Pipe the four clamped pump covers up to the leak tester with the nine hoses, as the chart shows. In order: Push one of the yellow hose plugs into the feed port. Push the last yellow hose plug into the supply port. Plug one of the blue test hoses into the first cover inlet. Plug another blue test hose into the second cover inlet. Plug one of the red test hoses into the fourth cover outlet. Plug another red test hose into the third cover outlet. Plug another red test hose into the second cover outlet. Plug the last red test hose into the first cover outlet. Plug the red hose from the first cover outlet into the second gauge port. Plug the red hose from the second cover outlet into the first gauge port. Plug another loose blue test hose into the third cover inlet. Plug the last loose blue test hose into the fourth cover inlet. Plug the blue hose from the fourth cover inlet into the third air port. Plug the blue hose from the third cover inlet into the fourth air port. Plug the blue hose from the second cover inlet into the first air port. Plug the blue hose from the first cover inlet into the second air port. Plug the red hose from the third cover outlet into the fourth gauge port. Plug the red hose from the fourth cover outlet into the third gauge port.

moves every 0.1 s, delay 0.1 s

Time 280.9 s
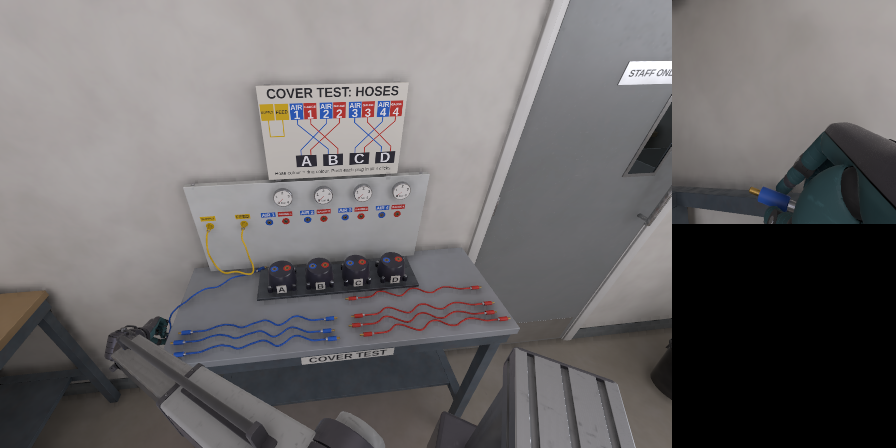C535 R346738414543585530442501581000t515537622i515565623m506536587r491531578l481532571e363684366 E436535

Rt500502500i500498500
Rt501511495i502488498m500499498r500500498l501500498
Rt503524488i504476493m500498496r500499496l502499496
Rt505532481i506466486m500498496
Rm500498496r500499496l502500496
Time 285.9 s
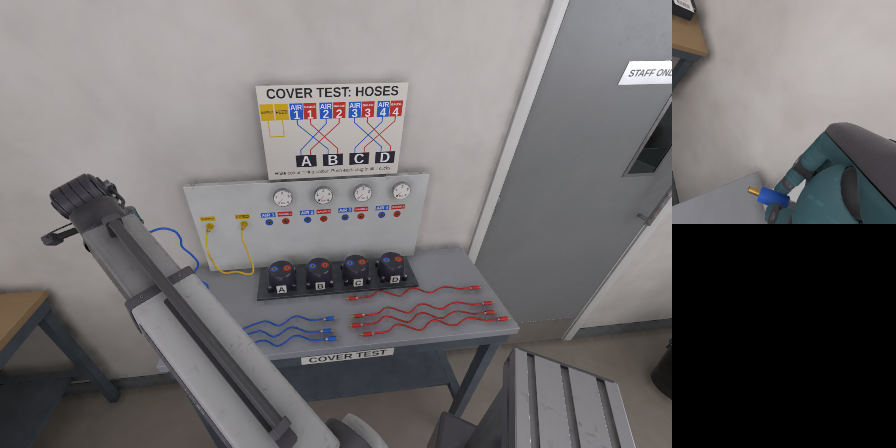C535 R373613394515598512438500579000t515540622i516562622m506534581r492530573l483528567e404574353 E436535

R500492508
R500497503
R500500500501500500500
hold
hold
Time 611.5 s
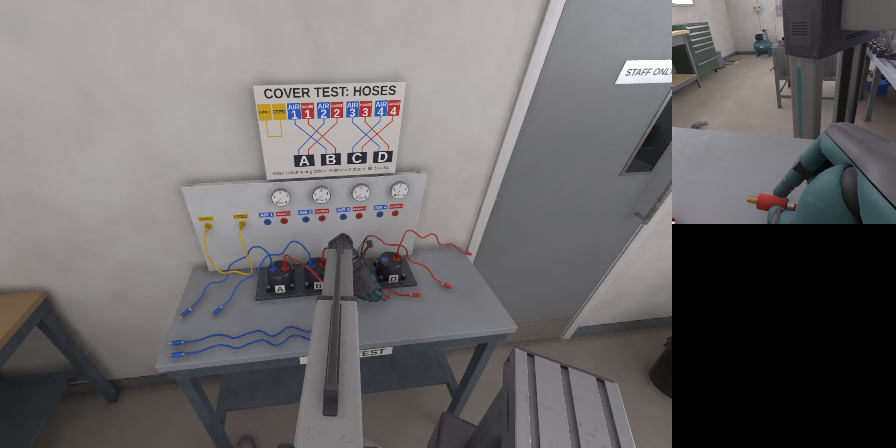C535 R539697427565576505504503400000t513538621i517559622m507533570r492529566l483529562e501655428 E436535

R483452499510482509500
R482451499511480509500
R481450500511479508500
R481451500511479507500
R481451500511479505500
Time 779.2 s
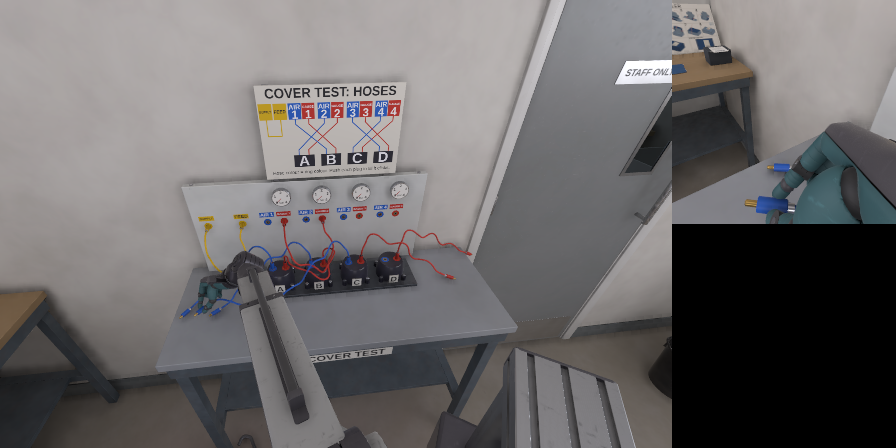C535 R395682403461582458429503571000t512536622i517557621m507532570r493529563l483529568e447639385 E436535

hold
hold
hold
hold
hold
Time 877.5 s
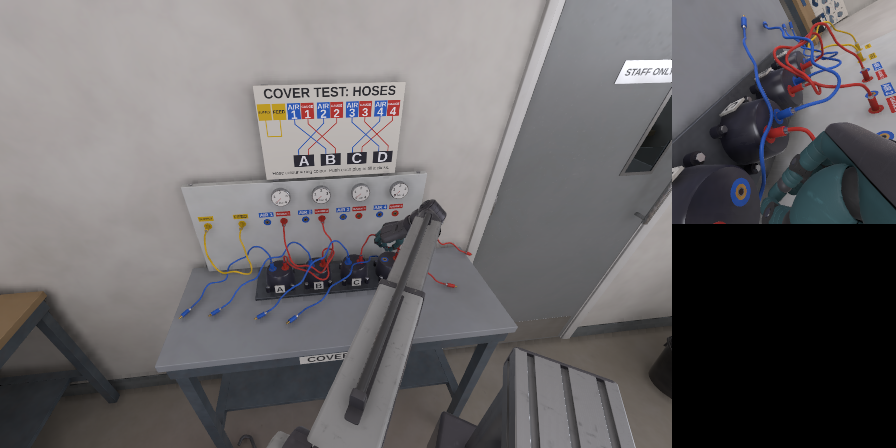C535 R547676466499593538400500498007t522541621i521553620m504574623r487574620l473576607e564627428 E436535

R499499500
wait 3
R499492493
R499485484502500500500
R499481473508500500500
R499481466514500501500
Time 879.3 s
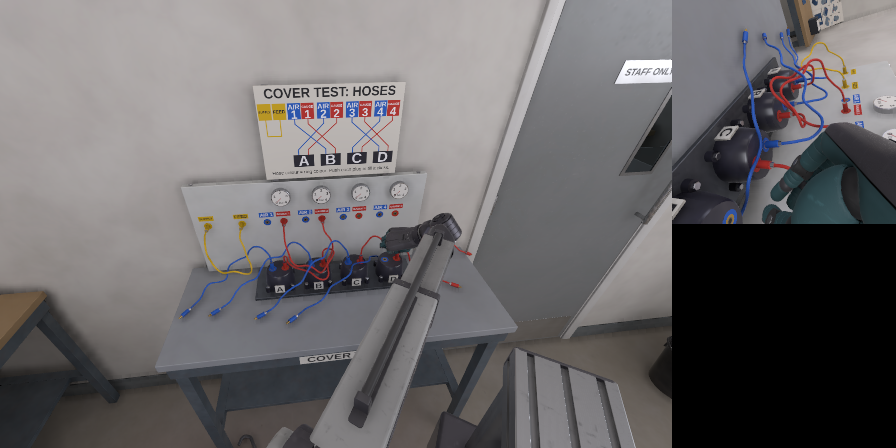C535 R547664447499582558400499501003t517537622i519556621m505554612r488552610l476562606e562621399 E436535

R474492464491513508500i498505501m501496490r501496489l503491478
R467495460489514510500r500499496l502499491
R463498460488514511500l502499496
R458503463487513512500
R454507468485512513500l502499498
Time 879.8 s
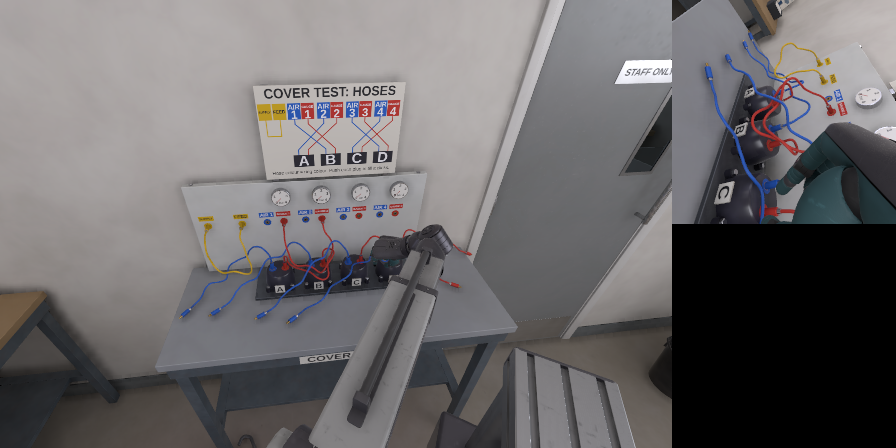C535 R532661426497591542405485527008t515529622i515566623m506537587r491531578l481533573e550618381 E436535

R449513476483511513500l501500498
R446517483482510513500l501500498
R444519487481509513500
R445520489480508513500
R447521491479508513500
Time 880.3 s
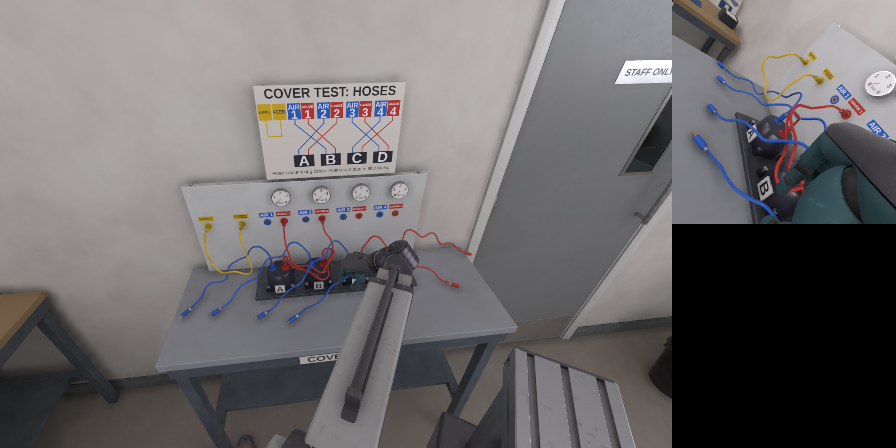C535 R504669414481597513417477551008t515529622i515566623m506537587r491531578l481532571e531625373 E436535

R450523493479508511500
R453526499479507510500
R456529506479507509500
R464532513479508508500
R474533517481508506500
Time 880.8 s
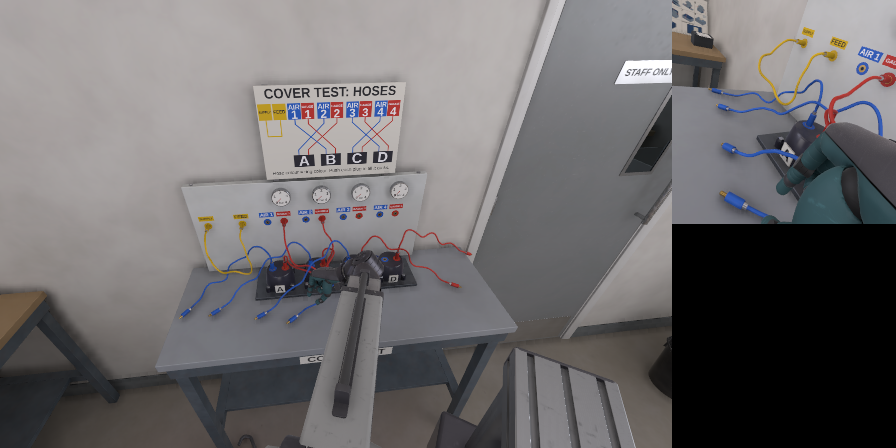C535 R481681412464592483428485568008t515529622i515566623m506537587r491531578l481532571e516637380 E436535

R486529515485507504500
R494522511490506503500
R498512505
R499504502499501500500
hold
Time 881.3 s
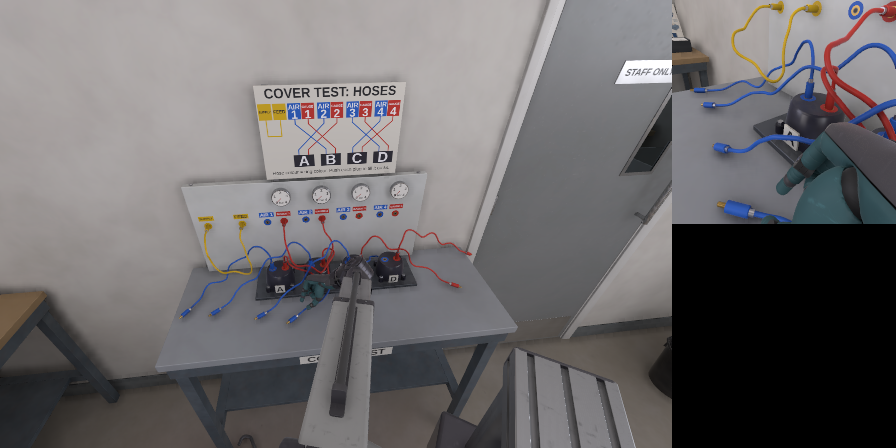C535 R473694417455583467437497578008t515529622i515566623m506537587r491531578l481532571e512649391 E436535

hold
hold
hold
R500500500
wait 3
R494505498500496499500
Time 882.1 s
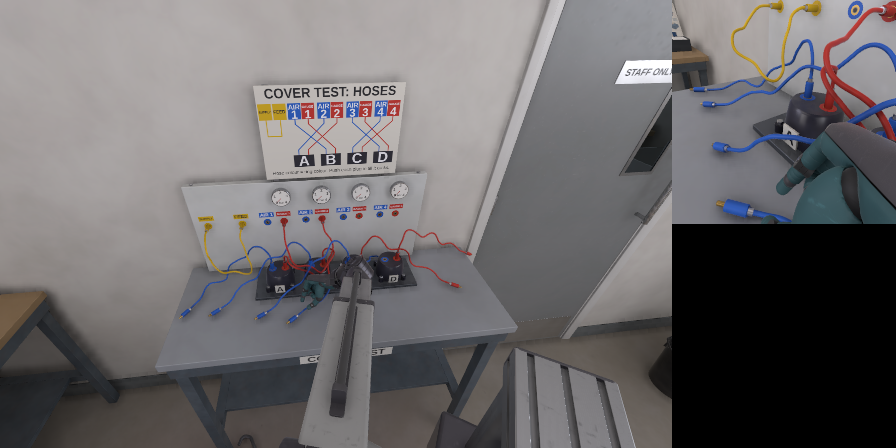C535 R473694418455583467437497578008t515529622i515566623m506537587r491531578l481532571e512649391 E436535

R487511495500492499500
R482515493500489499500
R481516492500489500500
R484516492500491500500
R487515493501493500500
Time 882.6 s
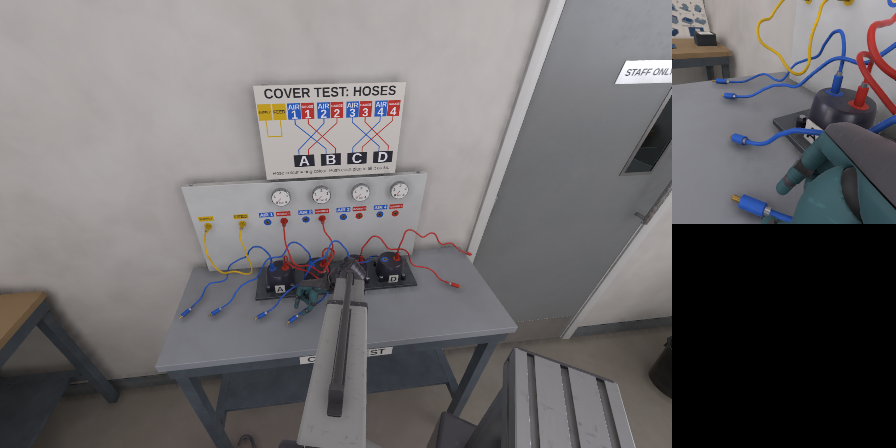C535 R468700415461583461427498568008t515529622i515566623m506537587r491531578l481532571e507654394 E436535

R491515495
R494513496500499500500
R497507498
hold
Rt497497501
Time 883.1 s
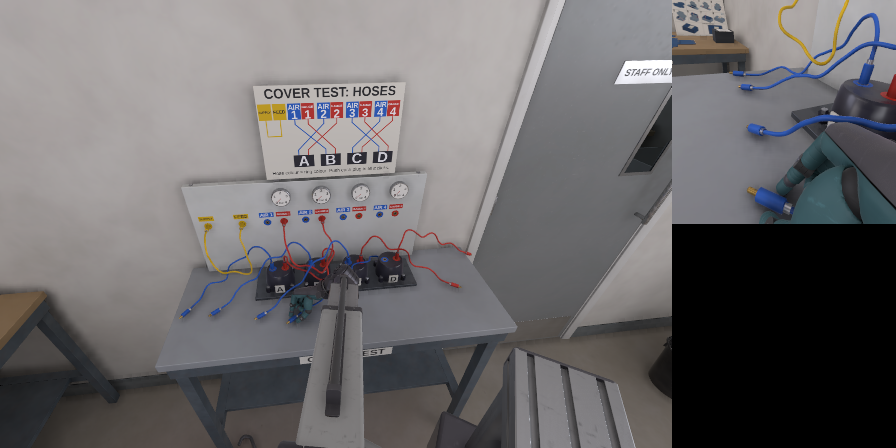C535 R464705412463584459423497563006t518531621i515566623m506537587r491531578l481532571e504659394 E436535

Rt496497501
Rt496498501i500498500
Rt497502500i501495499
R498502499499500501500
Rt497503501
Ri499502501
R499503500t497503501i499504501
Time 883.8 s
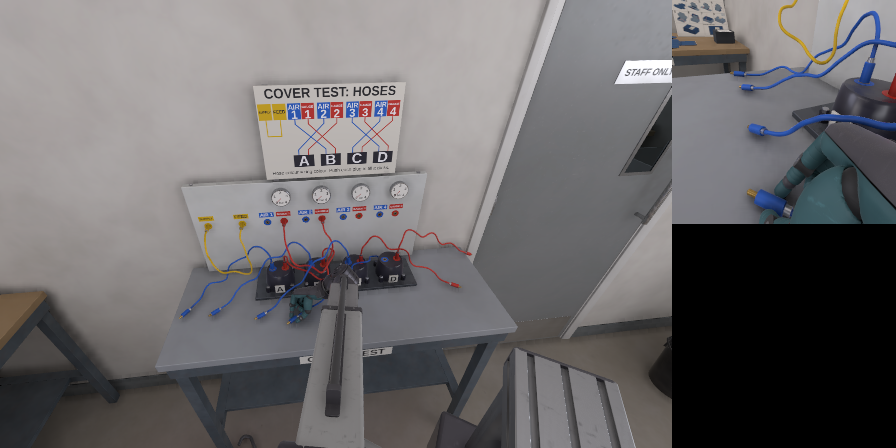C535 R464705412463583458423498563002t518532621i516562622m506537587r491531578l481532571e504659395 E436535

Rt497504500i499503500
Rt496504500i500498500
Ri500498500
Rt496504500i500501500
Rt496500499i500503500
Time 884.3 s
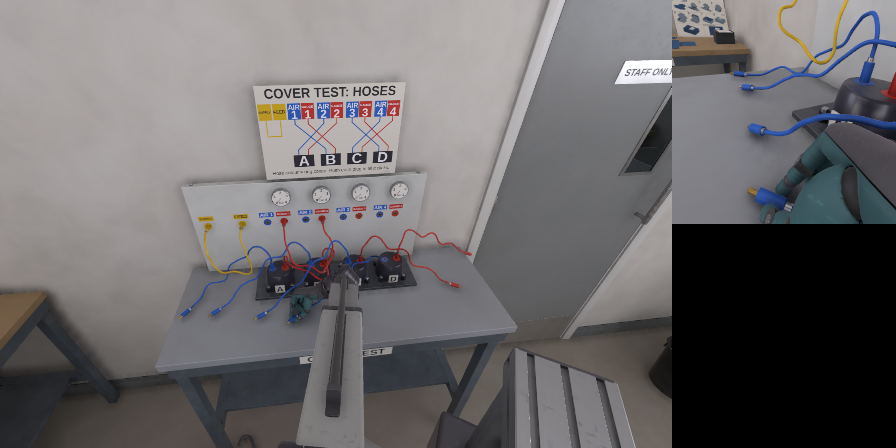C535 R464706412463583458423498563000t519537622i516564622m506537587r491531578l481532571e504659395 E436535

Rt497508497i501493499m500499498r500500498l501500498
Rt498516493i502483496m500498496r500499496l502499496
Rt499523490i504476493m500498496r500499496
Rm500498496r500499496l502500496
Rt500523489i504477492m500498496r500499496l502500496
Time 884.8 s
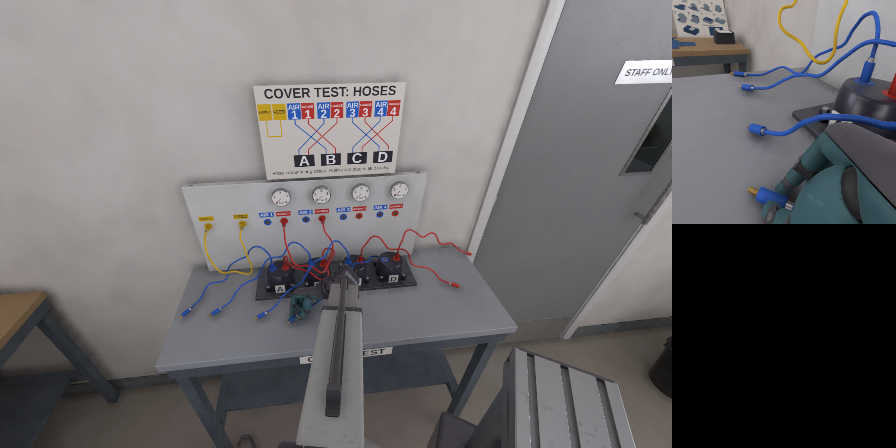C535 R464706412463583458423497563000t519539621i516562622m506536584r491531576l482532568e504659395 E436535

R499499500m500499496r500499496
R498496500i502477492m500499496r500499496l501499496
R498492500t500519491i502481494m500499496r500499496l501499496
R499491500t501513495i501489497m500499496r500499496
R500494500t501511496i501492498m500499496r500499496l500500496
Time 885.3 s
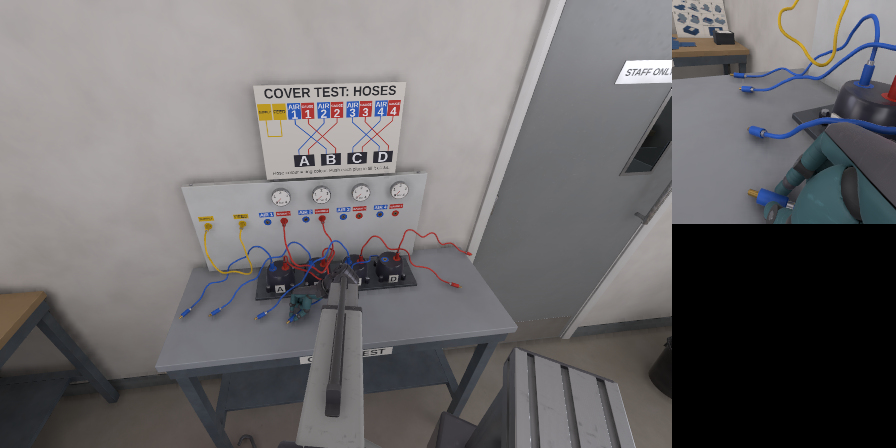C535 R464705412463583458423497563000t517540621i516562622m506534578r492529571l483531562e504658394 E436535

Ri500491498m501499496r500499496
R499499500t501510496m501499496r500500496
Rm500500496r500500497
Rt502512495i502487497
R499498500t503520491i503481495r500501498
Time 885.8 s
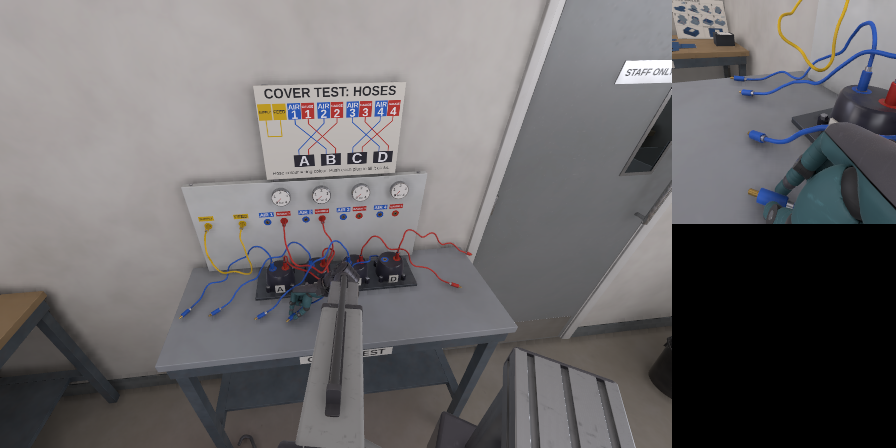C535 R464703412463583458423497563000t517540622i516563622m507532572r492528566l483531557e504657394 E436535

R499496500t503522490i503479494r500501498
R499495500t502523489i503479493
R499495500t500523489i504478492r500500498
R499495500t500524489
R499496500
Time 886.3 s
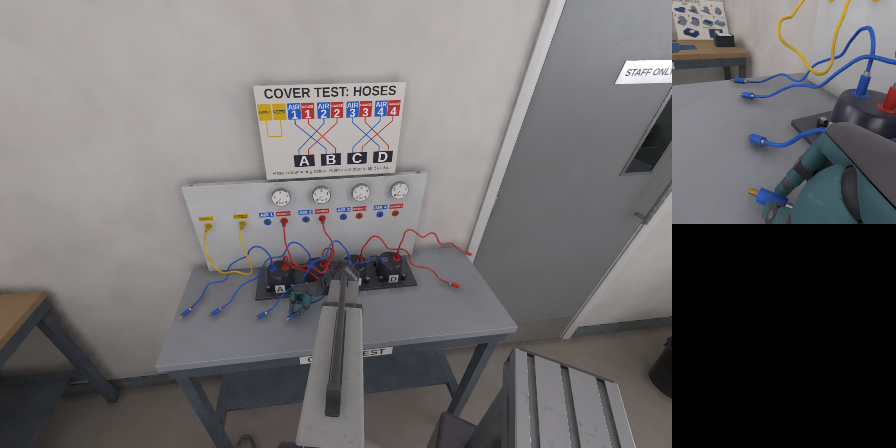C535 R464701412463583458423497563000t518540622i516562622m507533571r492529565l483531557e504655394 E436535

hold
R499499500
hold
hold
hold
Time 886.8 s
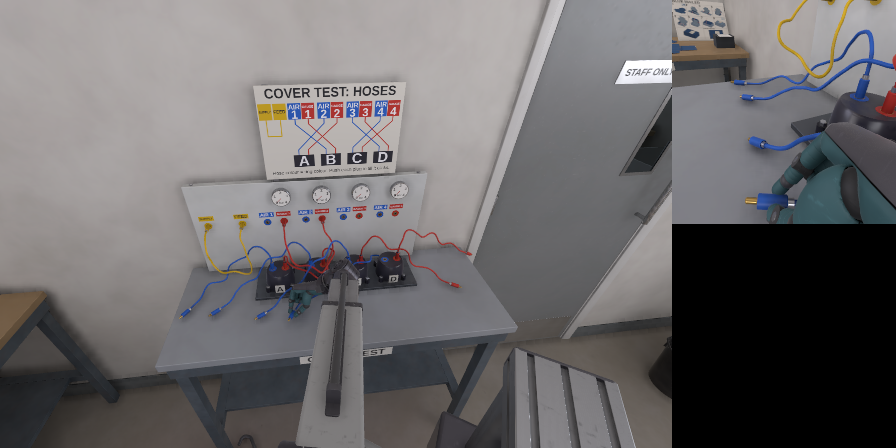C535 R464700412463583458423497563000t514540622i519561622m507533570r492529564l483531557e504654394 E436535

Rm500500499l502499506
hold
Rl502499506
Rl502500506
Rl502500506
Rl502500506
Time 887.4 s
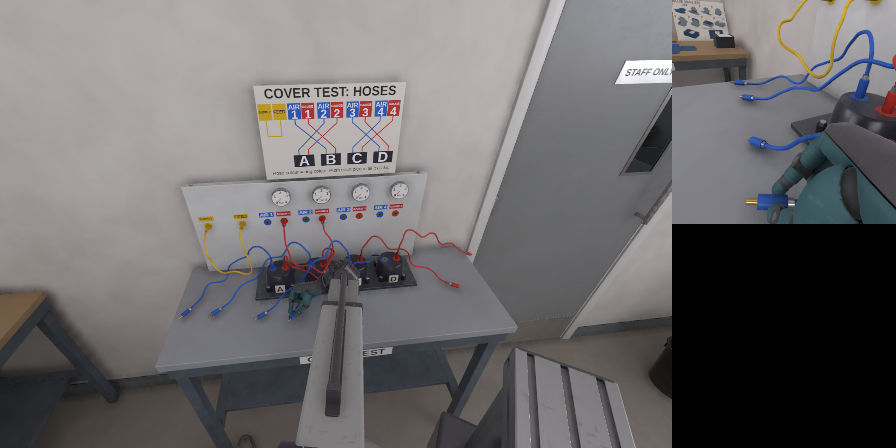C535 R464700412463583458423497563000t513540622i519561622m507533570r493529566l483529561e504654394 E436535

hold
hold
hold
R494497497499501499500
R489495494498503499500
R484493492497505498500
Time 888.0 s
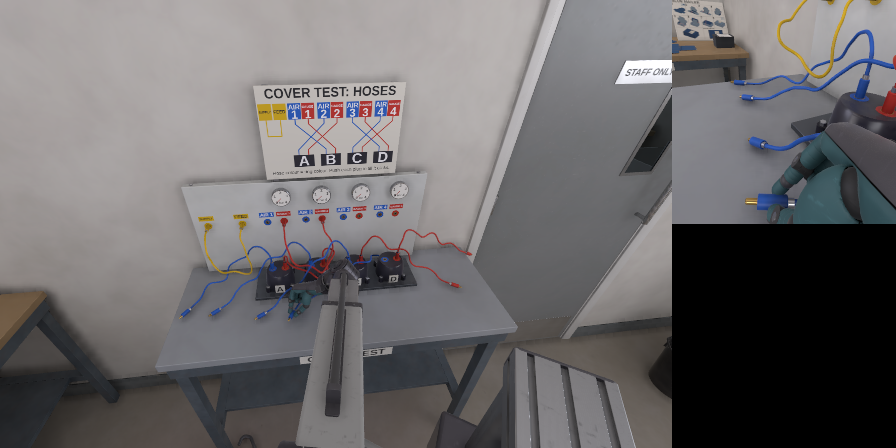C535 R463699412463583458423498564000t513540622i519561622m507533570r493529564l483528566e503654393 E436535

R482492490496506498500
R481491489496507498500
R481491489497507499500
R480491489497506499500
R481491490497506499500
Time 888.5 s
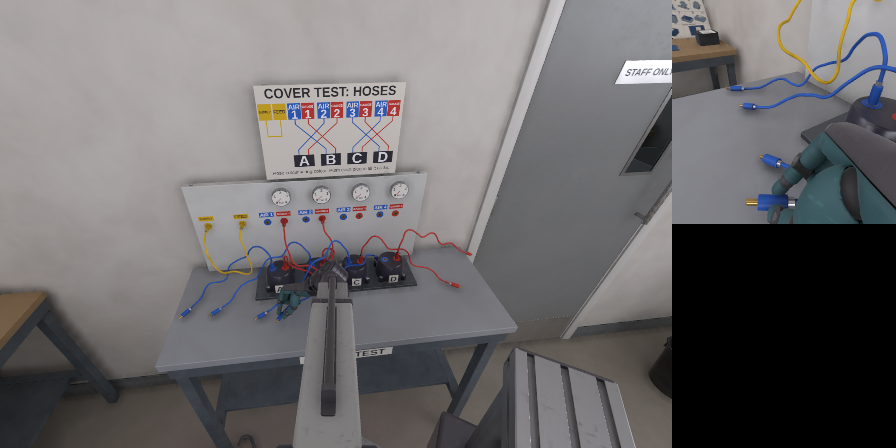C535 R454695407461581457431505572000t513540622i519561622m507533570r493529563l483529567e495649386 E436535

R481490490497506499500
R481489491497506500500
R482487492496505501500
R483486493496504501500
R483483493496504502500
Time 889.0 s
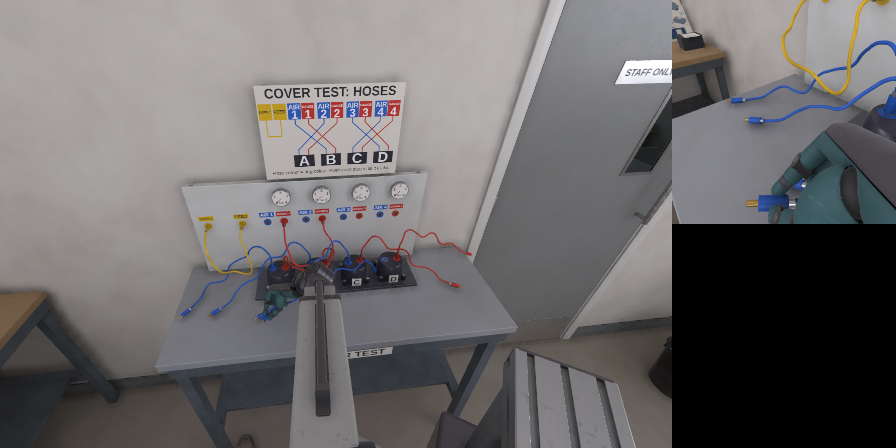C535 R445689402457579456438510578000t512540622i519560622m507533570r493529563l483529567e488644379 E436535

R482481494496504502500
R483479495496504503500
R483479496495503503500
R484478497495503503500
R484478497495503503500
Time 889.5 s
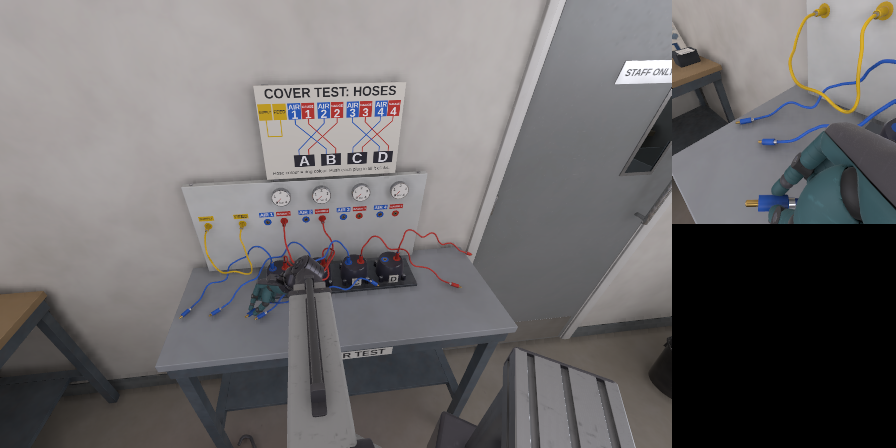C535 R436679398451574454443514581000t512540622i519560622m507533570r493529563l483529567e482637376 E436535

R484478496495503503500
R484478497495503503500
R485477498496503504500
R486477499496503504500
R488475500496503504500
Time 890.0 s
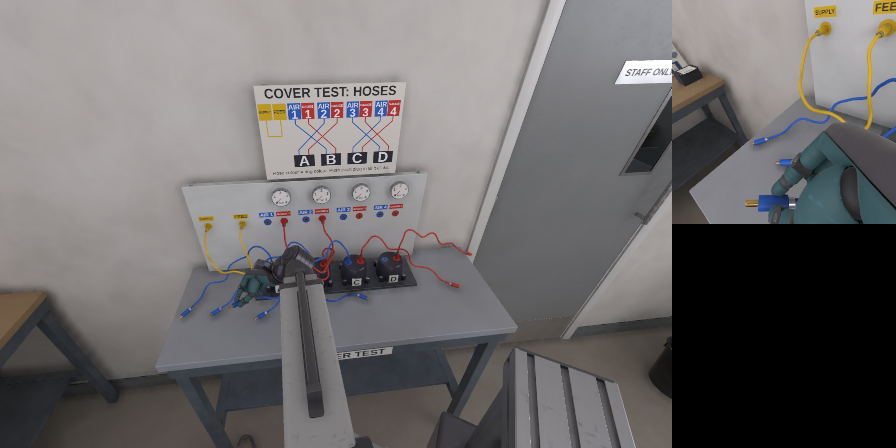C535 R428667397444567450447518583000t512540622i519560622m507533570r493529563l483529567e477629375 E436535

R490473501496503504500
R493470503497504505500
R494470504497504506500
R495470505497503506500
R496470506497503506500
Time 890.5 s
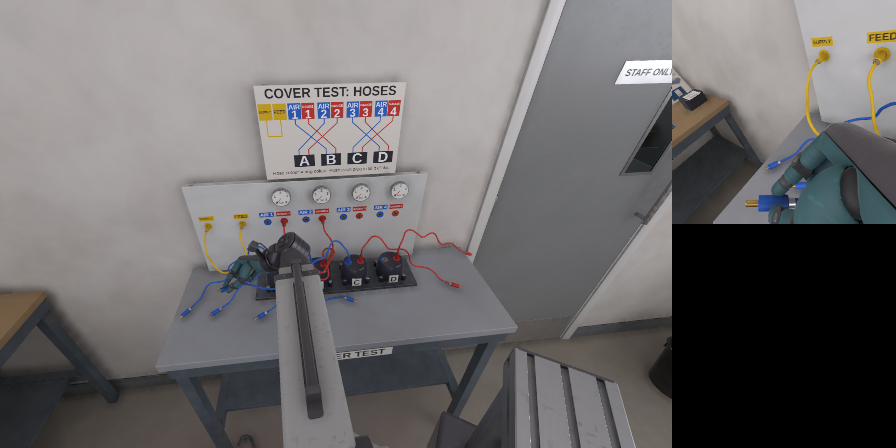C535 R424653397437560450451519585000t512540622i519560622m507533570r493529563l483529567e476620375 E436535

R497472505497503505500
R497475505498503504500
R497481504498502503500
R497486503498501503500
R498493501
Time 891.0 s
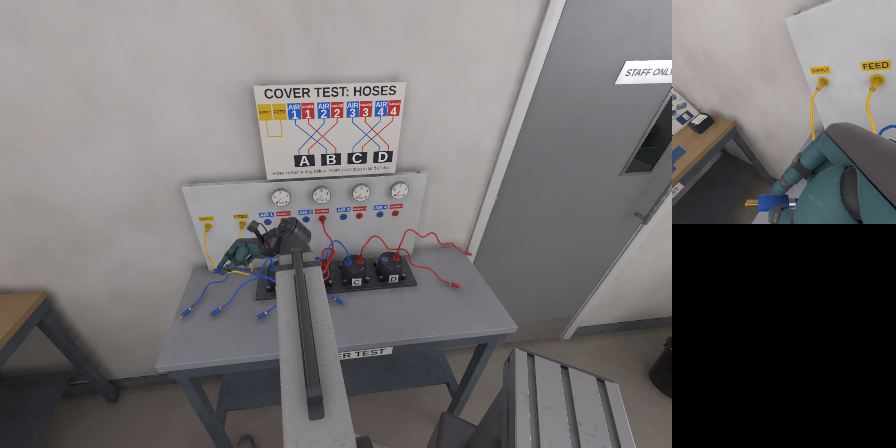C535 R422637400429551451454519587000t512540622i519560622m507533570r493529563l483529567e477612377 E436535

R498497500
hold
hold
hold
hold
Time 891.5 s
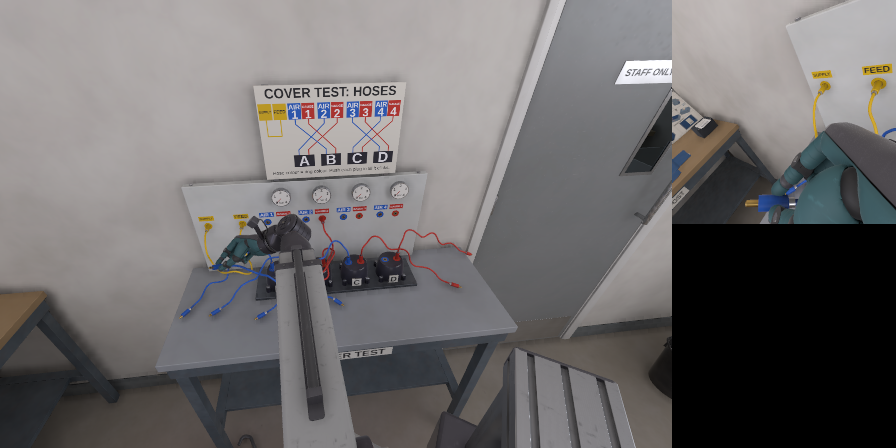C535 R421635400428550451454519587000t512540622i519560622m507533570r493529563l483529567e477611377 E436535

R499501501
hold
R498501501
hold
hold
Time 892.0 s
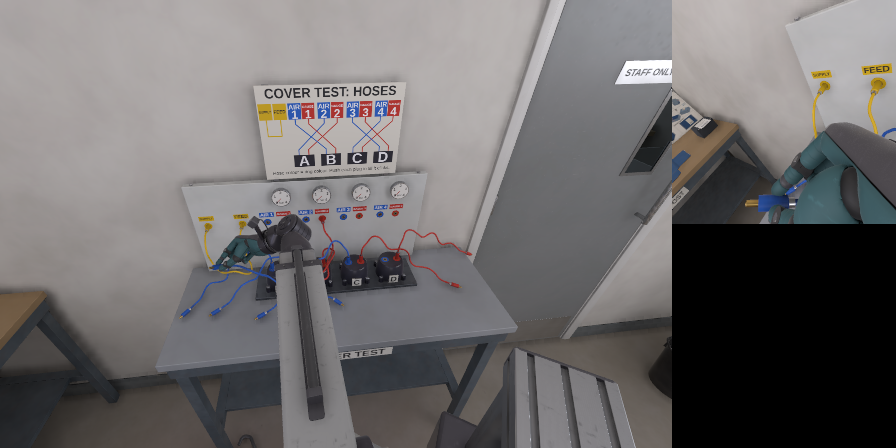C535 R421635400428550451454519586000t512540622i519560622m507533570r493529563l483529567e477611377 E436535

hold
R502495500500501500500
R506489501500501501500
R510483501499501502500
R512480502499502503500
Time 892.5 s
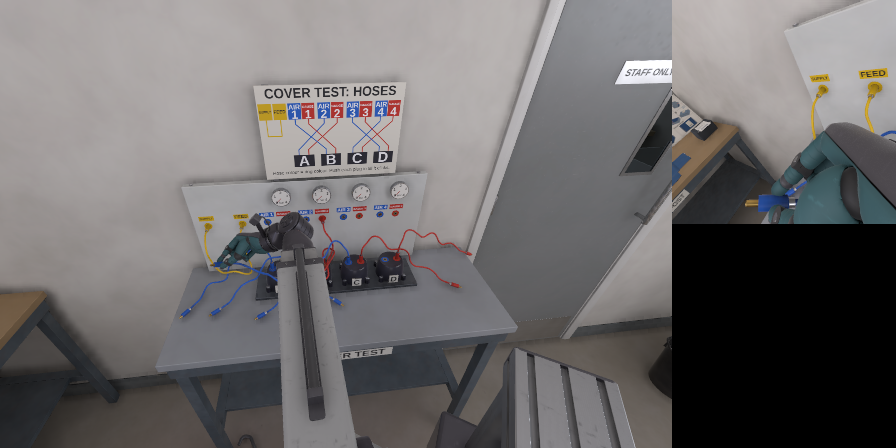C535 R423632401427549451454519587000t512540622i519560622m507533570r493529563l483529567e478610377 E436535

R515476502498502503500
R516472502498502504500
R517470503499502504500
R518470503499502504500
R518470503499501503500
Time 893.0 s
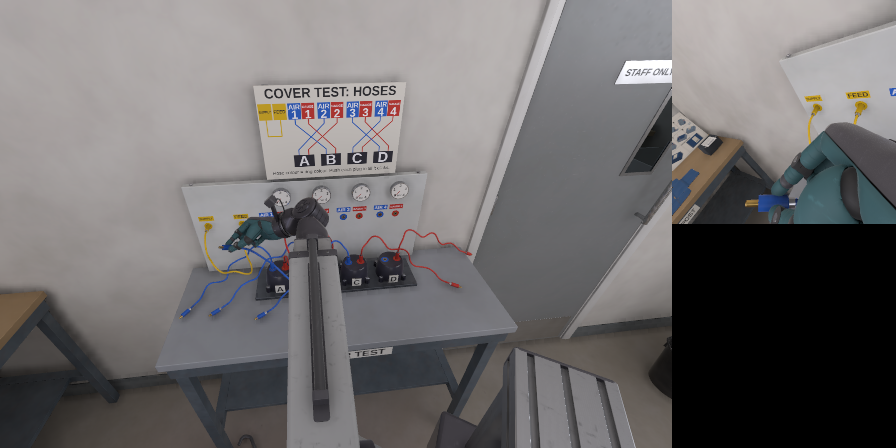C535 R432618402423543453457518588000t512540622i519560622m507533570r493529563l483529567e486601376 E436535

R518471502498501503500
R520472502499501503500
R522474503499502503500
R525476503500502503500
R527479502500502502500
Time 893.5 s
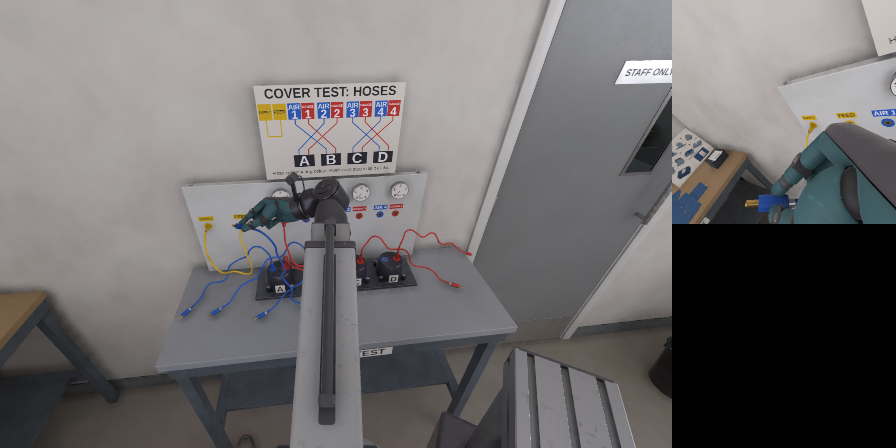C535 R444603403419538455459517589000t512540622i519560622m507533570r493529563l483529567e495591377 E436535

R528481503500502502500
R529481503500502502500
R529482503500502501500
R529483502500502501500
R530483502500502501500
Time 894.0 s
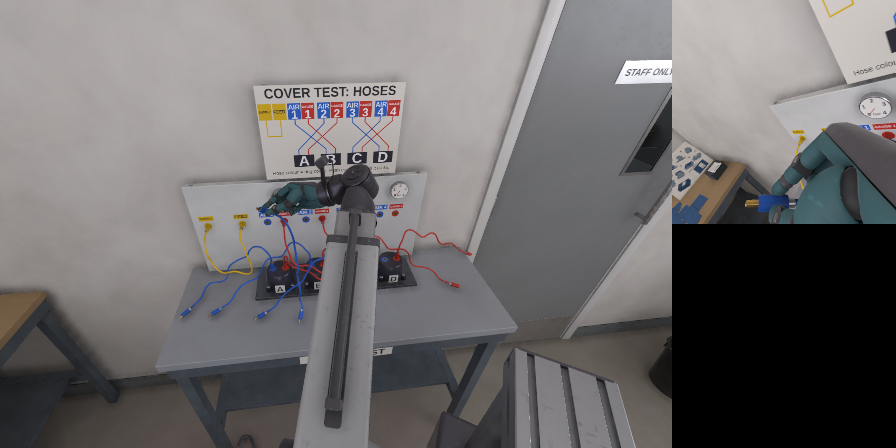C535 R458594404416536459462516591000t512540622i519560622m507533570r493529563l483529567e508584376 E436535

R530483503501502501500
R530484503
R530486503500501500500
R530490502500502500500
R530494502
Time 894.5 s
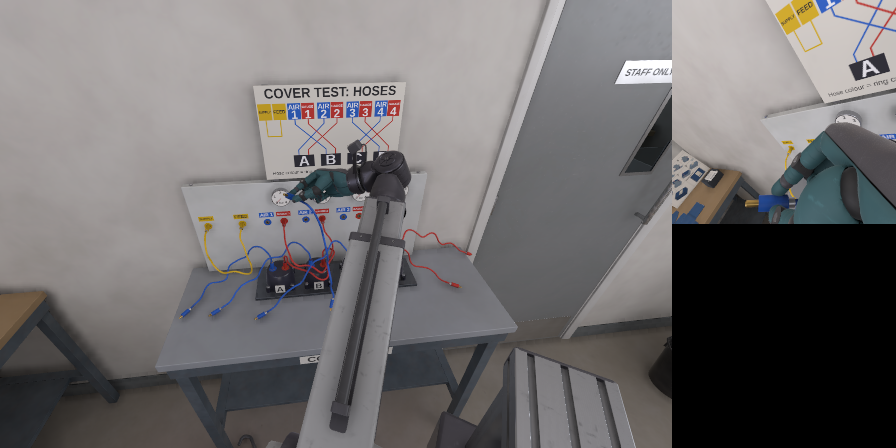C535 R476585406414535462465514593000t512540622i519560622m507533570r493529563l483529567e522577377 E436535

R530497502500501500500
R530498502500501500500
R529499502500501500500
R529500502
R529500502500501500500
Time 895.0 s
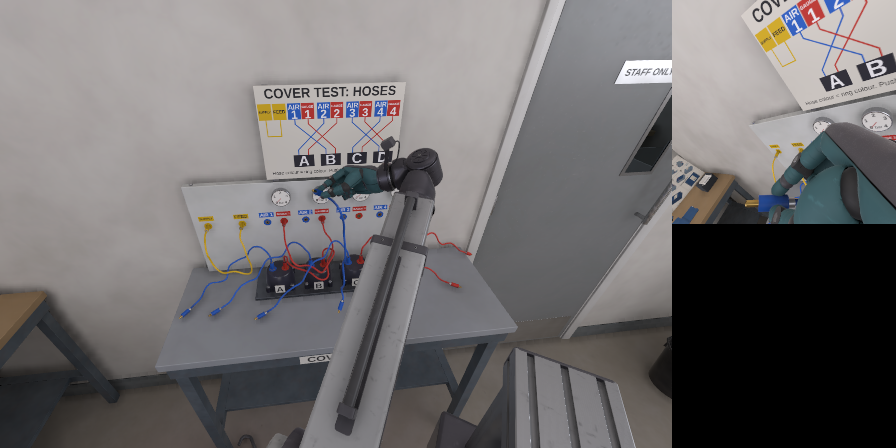C535 R491583406413535464467514593000t512540622i519560622m507533570r493529563l483529567e536575377 E436535

R530500502
R530500502
R529499502
R525499502
R521500501
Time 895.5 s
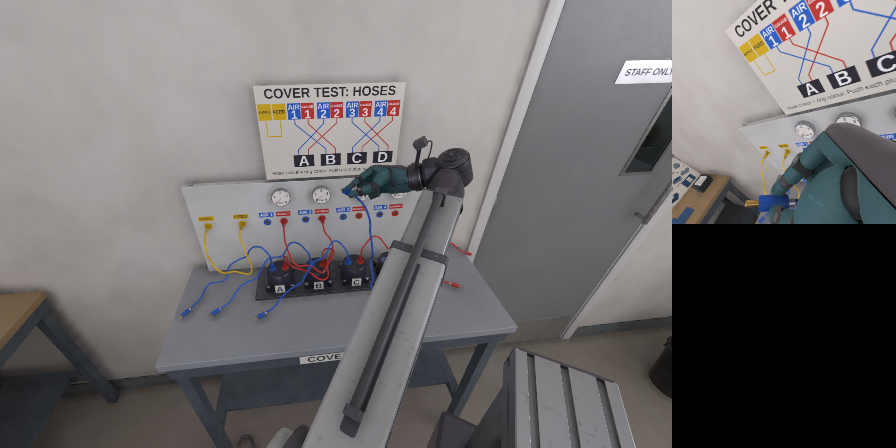C535 R509583408413535465468514594000t512540622i519560622m507533570r493529563l483529567e550575378 E436535

R515500501
R511499500
R505499500
hold
hold
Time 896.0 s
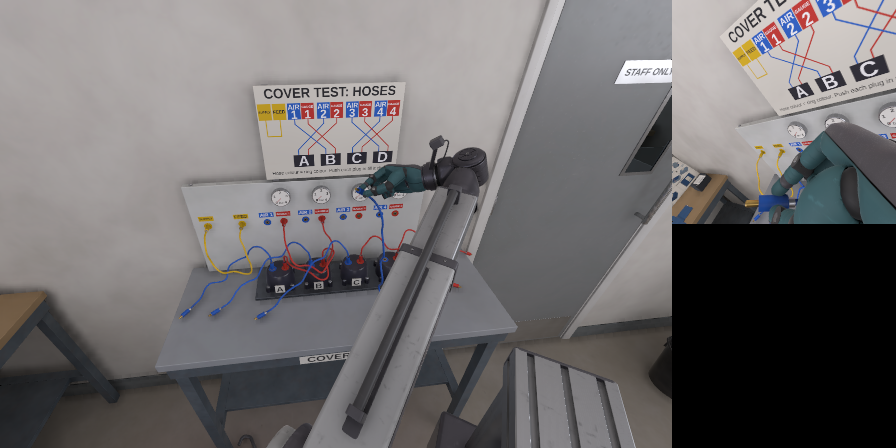C535 R516583408413535465468514594000t512540622i519560622m507533570r493529563l483529567e557574379 E436535

hold
hold
hold
R498499500
hold
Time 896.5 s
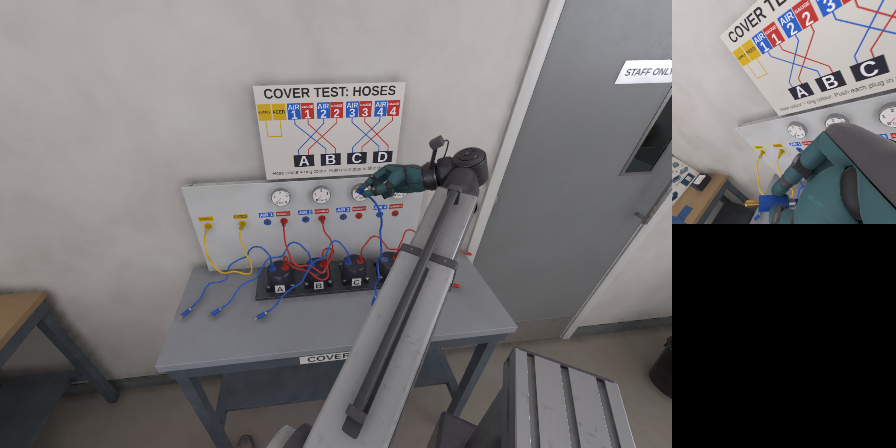C535 R516583408413535465468514594000t512540622i519560622m507533570r493529563l483529567e557574379 E436535

hold
hold
hold
hold
hold
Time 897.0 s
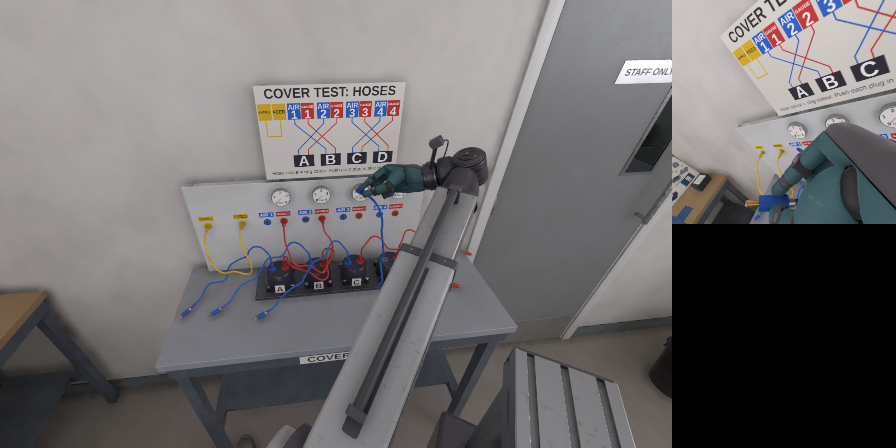C535 R516583408413535465468514594000t512540622i519560622m507533570r493529563l483529567e557574379 E436535

hold
hold
hold
hold
hold
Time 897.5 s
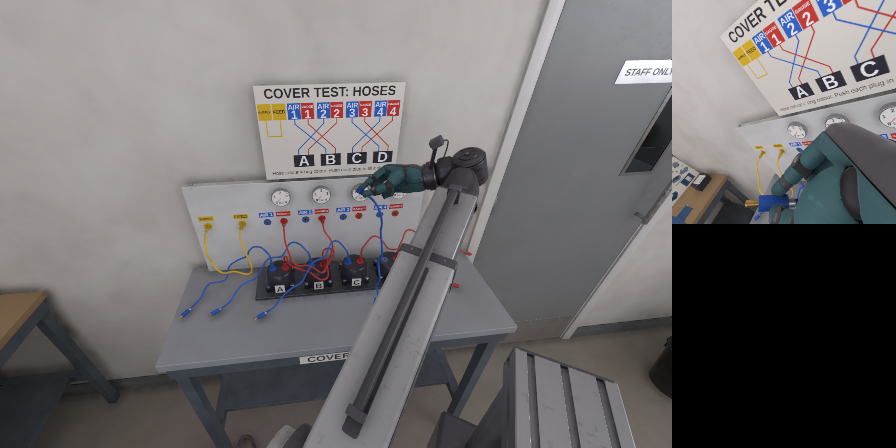C535 R516583408413535465468514594000t512540622i519560622m507533570r493529563l483529567e557574379 E436535

hold
hold
hold
hold
hold
hold
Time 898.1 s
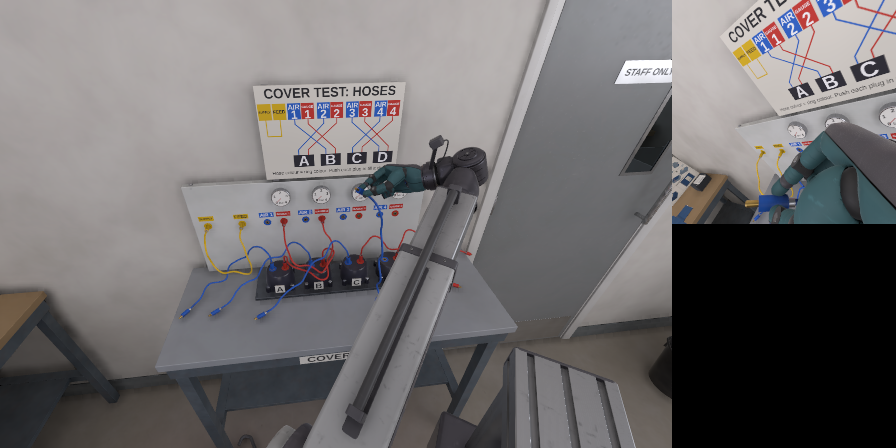C535 R516583408413535465468514594000t512540622i519560622m507533570r493529563l483529567e557574379 E436535

hold
R502501504
R507503508500501500500
R510504511501501500500
R511505511501501500500
R510506512501501500500
R507508511501501500500
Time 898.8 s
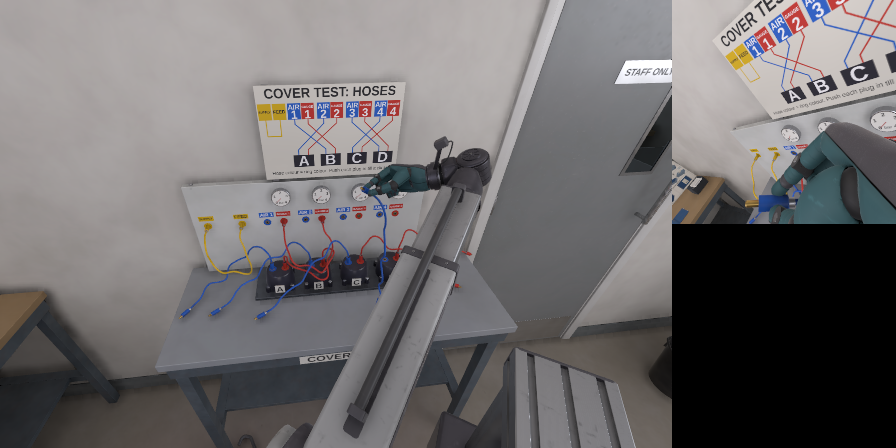C535 R520585412413535466469513594000t512540622i519560622m507533570r493529563l483529567e561576383 E436535

R500512509502500499500
R494516507
R488517504501499498500
R484517501
R482515499500499498500
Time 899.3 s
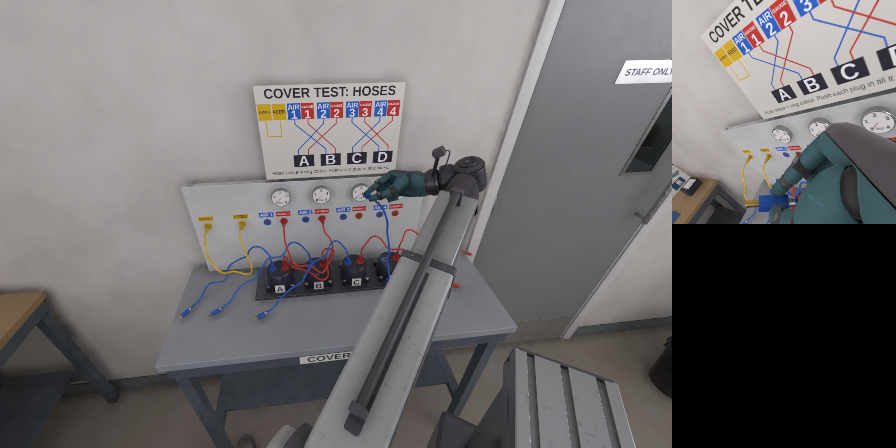C535 R520592417413536467469511594000t512540622i519560622m507533570r493529563l483529567e561581387 E436535

R481515499501498498500
R479515499501499498500
R475516499500499498500
R470517497500499498500
R466519497501499498500
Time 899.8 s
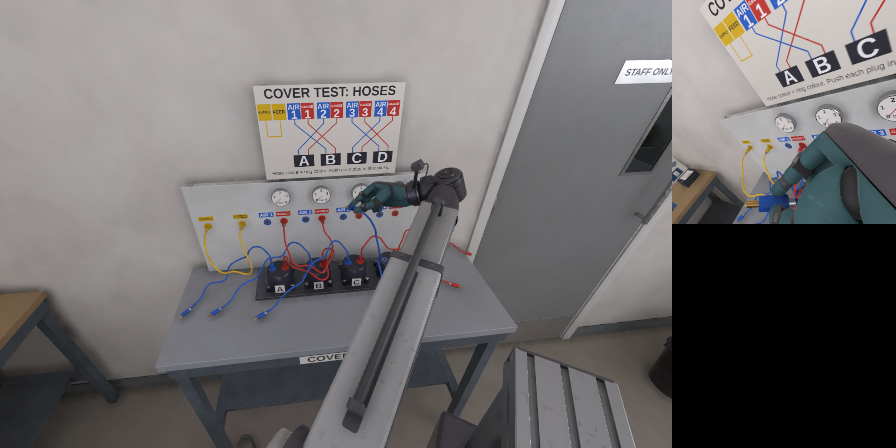C535 R510601416415539465467512594000t512540622i519560622m507533570r493529563l483529567e552588386 E436535

R464520496501499497500
R463520497501498497500
R463520497501498497500
R464520497501498497500
R464520497501498497500
